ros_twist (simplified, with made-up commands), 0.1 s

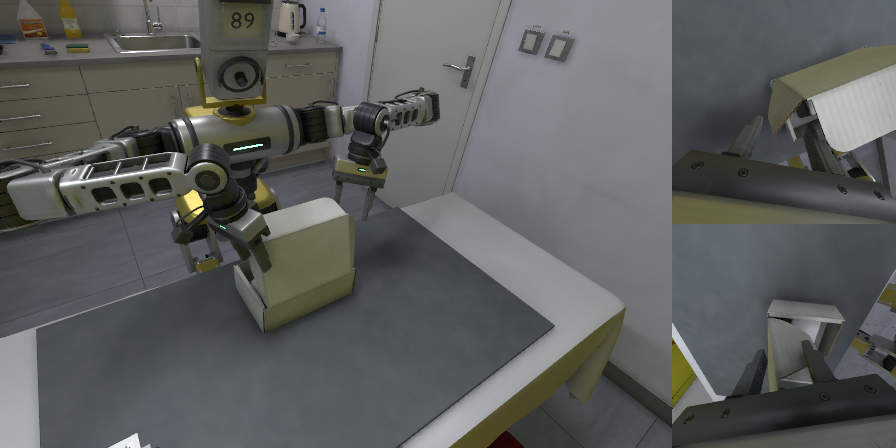R 396 -111 938, 5 28 -96, -94 -30 -14, 49. L 362 135 948, 13 -23 -96, -53 -84 13, 58. Base. Camera 890 -298 1412, -64 48 -59, 55 83 8

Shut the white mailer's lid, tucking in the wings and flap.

right_twist: {linear: {x: 0.000, y: 0.000, z: 0.000}, angular: {x: 0.00, y: 0.00, z: 0.00}}
right_gripper: {position: 0.049}
left_twist: {linear: {x: 0.060, y: 0.057, z: 0.046}, angular: {x: 0.13, y: -0.16, z: -1.42}}
left_gripper: {position: 0.061}
cmd_vel: {linear: {x: 0.000, y: 0.000}, angular: {z: 0.00}}
